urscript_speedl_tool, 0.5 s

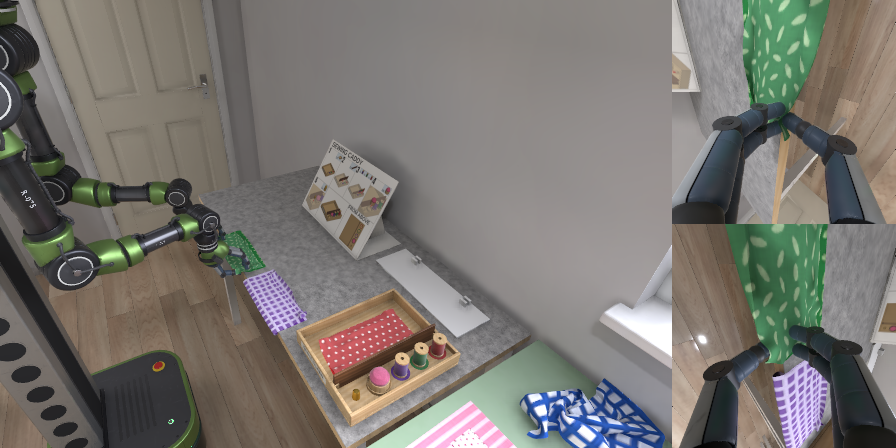R -309 827 975, 53 79 32, 68 -62 40, 14, tips 0 -16 145, 12 14 147, -12 16 146. L -420 823 1140, 57 74 35, -64 67 -38, 0, tips 0 7 143, 12 -7 145, -12 -7 145. Base. Camera 837, 0 56 83, 100 0 0

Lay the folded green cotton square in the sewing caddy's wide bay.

speedl(in_tool([0.001, 0.001, -0.005, 0.09, 0.01, 0.00]), a=5) # right
rq_move(246) # right
set_thumb([0.000, 0.005, -0.002]) # right
set_index([0.000, -0.006, -0.002]) # right
set_middle([0.000, -0.007, -0.001]) # right
speedl(in_tool([0.000, 0.000, 0.000, 0.00, 0.00, 0.00]), a=5) # left
rq_move(254) # left
set_thumb([0.000, 0.000, 0.000]) # left
set_index([0.000, 0.000, 0.000]) # left
set_middle([0.000, 0.000, 0.000]) # left
set_base([0.000, 0.000, 0.000])
